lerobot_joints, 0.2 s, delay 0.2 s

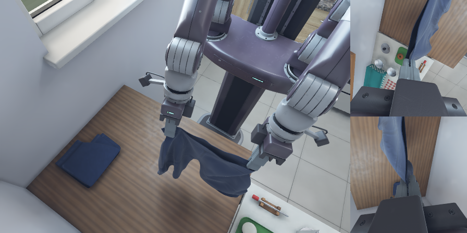R joints -17 24 13 85 -1 40 -91, 546 -48 450, 30 7 -95, 90 31 31, 7. L joints -2 9 18 101 -3 33 -70, 497 181 454, 32 1 -95, -91 -27 -32, 2. Torso joints 882. Base. Camera 752 96 957, -43 -27 -86, -58 82 3
{"right_j1.pos": -16.5, "right_j2.pos": 23.8, "right_j3.pos": 12.7, "right_j4.pos": 85.2, "right_j5.pos": -1.2, "right_j6.pos": 40.3, "right_j7.pos": -91.2, "right_grip.pos": 7, "left_j1.pos": -1.9, "left_j2.pos": 9.4, "left_j3.pos": 17.7, "left_j4.pos": 101.3, "left_j5.pos": -2.7, "left_j6.pos": 32.7, "left_j7.pos": -70.4, "left_grip.pos": 2, "t1.pos": 881.8, "forward.pos": 0.0, "left.pos": 0.0, "turn_left.pos": 0.0}

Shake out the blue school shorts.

{"right_j1.pos": -14.8, "right_j2.pos": 21.2, "right_j3.pos": 14.1, "right_j4.pos": 88.5, "right_j5.pos": -6.6, "right_j6.pos": 38.4, "right_j7.pos": -80.1, "right_grip.pos": 8, "left_j1.pos": -5.7, "left_j2.pos": 12.4, "left_j3.pos": 17.6, "left_j4.pos": 97.9, "left_j5.pos": -5.3, "left_j6.pos": 30.9, "left_j7.pos": -72.4, "left_grip.pos": 0, "t1.pos": 881.8, "forward.pos": 0.1, "left.pos": 0.1, "turn_left.pos": 0.0}
